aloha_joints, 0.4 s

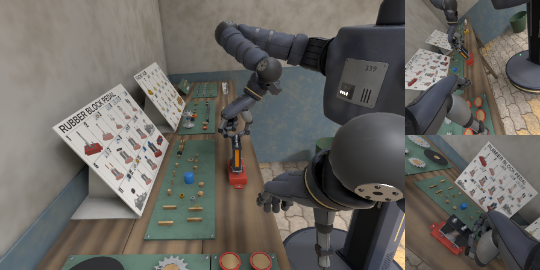R joints 110 39 -112 136 59 -85 113, 430 -127 116, 0 0 -100, 98 -21 0, 5, tips 19 32 106, 18 62 108, 6 43 74, -10 40 66, -22 39 59. L joints 53 48 -30 92 99 -102 -59, 496 265 140, 1 0 -100, 11 99 0, 96, tips 15 12 123, 21 -106 124, 4 -106 125, -13 -107 122, -28 -104 102. Torso joints 639. Base. Camera 708 494 447, -24 -87 -42, -95 30 -7
[0.917, 0.840, -0.521, 1.612, 1.735, -1.786, -1.031, 1.00, 0.015, 0.012, 0.123, 0.021, -0.106, 0.124, 0.004, -0.106, 0.125, -0.013, -0.107, 0.122, -0.028, -0.104, 0.102, 1.919, 0.674, -1.960, 2.381, 1.024, -1.488, 1.979, 0.05, 0.019, 0.032, 0.106, 0.018, 0.062, 0.108, 0.006, 0.043, 0.074, -0.010, 0.040, 0.066, -0.022, 0.039, 0.059, 0.639, 0.000, 0.000, 0.000]

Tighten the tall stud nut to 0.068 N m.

[0.918, 0.839, -0.522, 1.617, 1.734, -1.786, -1.026, 1.00, 0.015, 0.012, 0.123, 0.021, -0.106, 0.124, 0.004, -0.106, 0.125, -0.013, -0.107, 0.122, -0.028, -0.104, 0.102, 1.923, 0.768, -1.976, 2.404, 0.965, -1.347, 1.758, 0.05, 0.018, 0.032, 0.106, 0.018, 0.063, 0.108, 0.006, 0.043, 0.074, -0.010, 0.040, 0.065, -0.021, 0.039, 0.059, 0.639, 0.000, 0.000, -0.001]
